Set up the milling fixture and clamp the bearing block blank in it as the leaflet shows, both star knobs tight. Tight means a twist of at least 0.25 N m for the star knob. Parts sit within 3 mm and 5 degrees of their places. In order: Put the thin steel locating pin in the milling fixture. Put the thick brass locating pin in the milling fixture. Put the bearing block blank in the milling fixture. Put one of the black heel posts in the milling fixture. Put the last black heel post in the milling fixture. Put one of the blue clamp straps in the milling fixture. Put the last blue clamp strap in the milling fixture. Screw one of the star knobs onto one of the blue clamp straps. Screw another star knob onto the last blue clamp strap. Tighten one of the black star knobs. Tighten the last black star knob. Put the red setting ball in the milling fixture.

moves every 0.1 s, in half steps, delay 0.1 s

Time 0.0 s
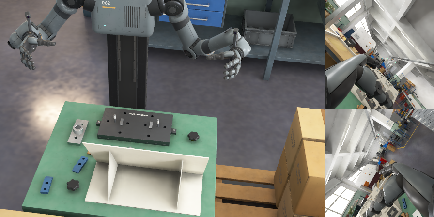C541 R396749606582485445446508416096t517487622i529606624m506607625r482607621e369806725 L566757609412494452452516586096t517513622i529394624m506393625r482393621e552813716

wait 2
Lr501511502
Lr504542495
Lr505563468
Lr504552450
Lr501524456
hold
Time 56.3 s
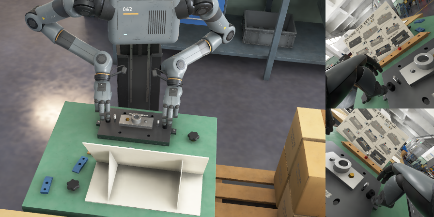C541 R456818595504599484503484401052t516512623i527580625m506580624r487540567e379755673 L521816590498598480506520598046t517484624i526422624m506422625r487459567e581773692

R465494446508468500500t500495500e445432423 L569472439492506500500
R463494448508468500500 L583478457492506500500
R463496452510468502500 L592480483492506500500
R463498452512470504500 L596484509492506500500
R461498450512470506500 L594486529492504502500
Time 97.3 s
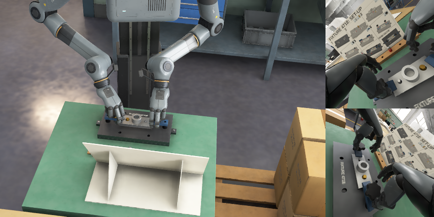C541 R466817594501600499559499420063t511505623i527585625m506585625r487540566e387741669 L509817590501600500505500600062t523494624i527415625m506415624r487460567e566757683

Rt505503501 Lt494498500
Rt505505501 Lt495496500
Rt504507500 Lt496494500
Rt503508500 Lt498493500
R498498500t502509500 L500500502500498500500t500493500
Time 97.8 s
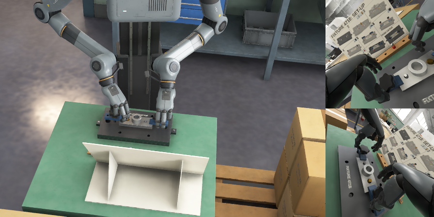C541 R470817596501600499559499420066t517502624i527585625m506585625r487540566e390743671 L514818589501600500505500600066t514498623i527415625m506415624r487460567e569756684

R482498506t501509500 L490500518502490500500t502493501e486498512
R470496512500500498500t501509500 L480500530502484500500t503493501
R476498510t500506500 L480498524500480500500
Rt499499500 L490500510500480500500t502499500
R498500500t498497500 Lt501502500
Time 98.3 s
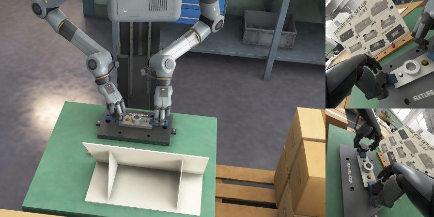C541 R465816598502600499560499420056t519512623i527585625m506585625r487540566e387739673 L511817594501600501494499600058t516489624i527415625m506415624r487460567e564756688

Rt498496500 L504502498500496500500
L504500498
Rt499504500i500496500m500497500 Lt500497500i500502500m500503501
Rt500506500i499495500m500495500 Lt500496500i500504500m500505501
Ri499495500m500495500 Lt500496500m500505500
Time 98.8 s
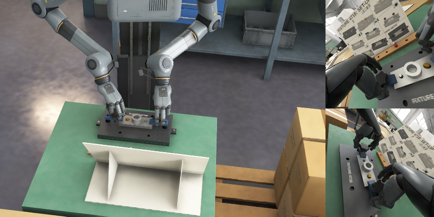C541 R465816598501600499559499420058t517510623i527584625m506584625r487540566e387738673 L511818594501600501489499599058t517490624i527415625m506416624r487460567e562756689

Rt500504500i500495500m500495500 Lt500496500i500504500m500506500
Rt500504500i500495500m500495500 Lt500496500i500505500m500506500
Ri500495500m500495500 Lm500505500
Rt500504500i500495500m500495500 Lt500496500i500505500m500506500
Rt500504500i500501500m500495500 Lt500496500i499506500m500501500
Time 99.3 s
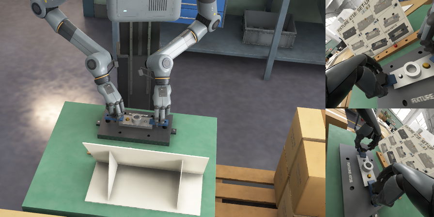C541 R465816598501600499559499420042t517517624i526576625m506576625r487540566e387738673 L511817594501600501489499599045t517484624i526422625m506424625r487460567e562756689

Rt500501500i500499500m500499500 Lt500496500i499506500
Rt501516497i499491499m500492498r500500499 Lt500499500i500502500m500502499
Rt503531491i499483496m500485494r500500497 Lt501483497i499509498m500511497r500500498
Rt504539486i498479495m500480492 Lt503468491i499516496m500518494r500500497
R500500500500508500500r500500497 L500500502500508500500t504460485i498521494m500522492
R500500500500536500500t504540485i498478494m500479492r500500497 L500500502500540502500r500500497
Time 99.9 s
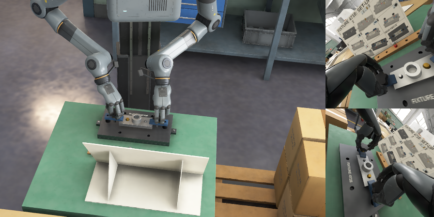C541 R465816598502600499559499420037t517520623i526574625m506573624r487540564e387738673 L511818594501600501489499599038t517481624i526426625m506426625r487460565e562756689

R500500500500562500500e601524593 L500500502500572502500t505460485i498523494m500523492r500500497
R502500500500574502500r500500497 L502498502500586502500
R500500500500578502500 L502498500502588500500r500500497
R498500500500578500500r500501497e637504562 L500500500502588500500e617448381
R498500500500578500500e592510521 L498500502502588502500
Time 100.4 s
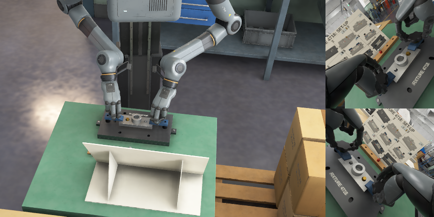C541 R465817598502600499511499401037t515521623i526574625m506574624r487540560e413743693 L511817593501600500548499588037t517480624i526426625m506427625r487460561e585751675

R498502500500578500500e546522487 L500498502502588502500i498523493r500499498
R496500500500578500500t508539485r500501498e520534466 L500498502502588500500
R496500502500578500500e515540452 L498500502502588500500
R496500502500576502500t511540485i498480495r500501499e519540446 L500500502502586502500t501460484m500521492r500499498
R496500504502568502500e523534450 L502498504502578502500e488420366
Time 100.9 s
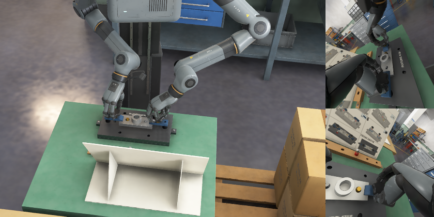C541 R465817597502600499443500418036t512520623i526572624m506574624r487542557e426749690 L510817593500600500596500526036t521480624i526426625m506429625r487459558e604732637

R496500504502556500500e522526460 L502498504502562500500t497459484m500519492r500499499
R496500506502534500500t514541485i498482495m500477492 L502498506502538500500t494461485i498526493
L502498508
Rt517541485 Lt492461485
hold
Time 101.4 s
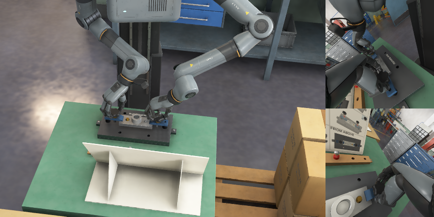C541 R465817596501600499417500444036t509520623i526571624m506575625r486542557e430755682 L510817592499600501599501484036t525479623i526424625m506429625r486457556e602720617

Rt513530492i499488497m500483495 Lt493471491i499519496m500514495
Rt504509499i500496499m500495499e494504496 Lt497492499i500506500m500504499
Rt499500500i500501500m500501500 Lt500501500i500499500m500499500
Rt499499500i500501500m500501500 Lt500501500i500499500m500499500
Rt498499500i500501500m500501500e498502496 Lt501502500i500498500m500499500
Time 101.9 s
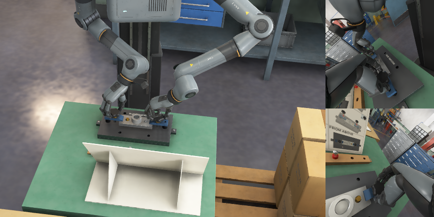C541 R465817597501600499417500445039t510518623i526572625m506576625r486542557e429755681 L510817593499600501599501484039t525480624i526423626m506428625r486457557e602720616

R502500500500502500500t499498500i500502500m500502500 Lt501502500i500498500m500499500
Rt501494500i501505500m500506500r500499502 L500500500500502498500t499507499i500495499m500495499r500501502
Rt505490500i501512500m500511500r500499505 Lt495510500i501491499m500488499r500501505
R500500500t506492500i501510500m500509499r500498506 Lt494508500i501494499r500502506
Rt505496500i500505500m500504499r500499506 Lt494504500i500498500m500494500r500502506
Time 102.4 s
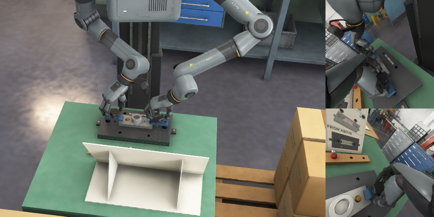C541 R465817597501600499416500446052t511512623i526579625m506583625r487542559e429756681 L511817593500600501598500482052t524487623i527417625m506421625r487458559e601720616

Rt503500500m500498500r500499505 Lt496501500i500502500m500499500r500501505
Rt502501500m500497500 Lm500501500
Rr500500502 Lr500500502
Re492500496 Lm500501500
R500494500r500500501e484502490 L500494502r500500501
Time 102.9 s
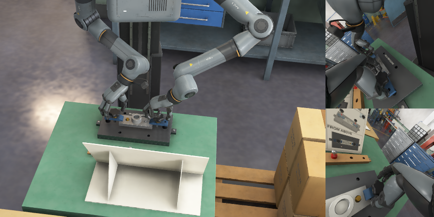C541 R465817597501600499416500446059t516509623i527584625m506584624r487540566e429756680 L510817593500600501598500482059t517491624i527416625m506415624r487460566e601720616

R500474500e476504486 L500474502
R498460496500498500500t500504500i500497500m500497500e472506482 L506454498500496502500t499496500i500503500m500503500
R496468474498484504500t500510500i499491500m500491500e470510472 L530446496502486508500t499495500i500505500m500505500
R499482450496472508500t500513500i499488500m500488500e472512462 L556448495502476516500t500495500i500505500m500505500
R507492438494468508500t500511500i499488500m500488500e477514454 L580464493500470520500t500501500i500501500m500501500
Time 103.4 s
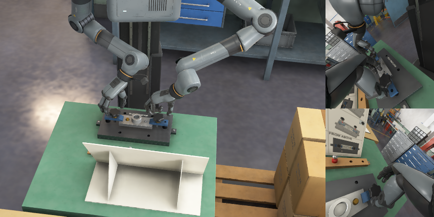C541 R464811595500600498419499442051t516513623i527581625m506581625r487540567e423757676 L513809593498600501599502486054t517488624i527418625m506418625r487460567e606714619

R513498438492466508500t501503500i500498500m500498500 L592480491500468520500t501491499i500504500m500504499r500500499
R521502440492466508500t502516497i499492498m500493498r500500498 L596492491500468518500t500498500i500502500m500502500r500499500
R527502442492466506500t500501500i500498500m500497500r500501500 L596496491500470518500t500493500i500504500m500504500r500500499
R531502444490466506500t500499500i500499500m500499500r500500501 L596496493498470518500t500502500i500501500m500500501r500500501
R535504446490466504500t500510498i499493499m500494499r500500499 L590494493496470518500
